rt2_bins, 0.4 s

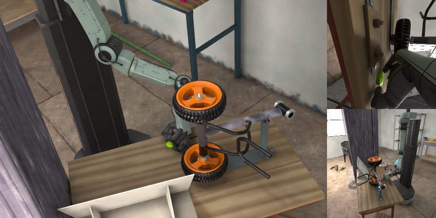R 476 122 708, 0 -76 -64, 100 1 -1, 29, tips 22 23 129, 22 89 131, 8 53 90, -13 49 80. Base. Camera 1581 -361 1959, -69 30 -66, 49 86 -12

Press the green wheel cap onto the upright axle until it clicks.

0 128 128 125 128 128 128 194 128 129 129 128 127 128 128 128 128 128 128 128 128 128 128
